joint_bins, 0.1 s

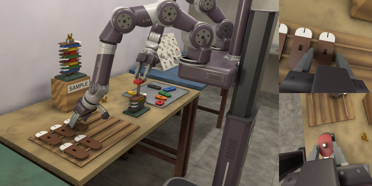R joints -31 42 9 116 -79 -28 24, 354 113 970, -1 54 -84, 100 1 -1, 41. L joints 44 61 28 80 -60 -26 17, 455 453 820, 53 -1 -85, -1 -100 1, 65. Torso joints 804. Base. Camera -276 1169 1347, 48 -80 -35, -84 -53 7

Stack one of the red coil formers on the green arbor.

128 136 134 120 139 126 116 83 128 129 128 127 129 128 127 176 128 128 128 128
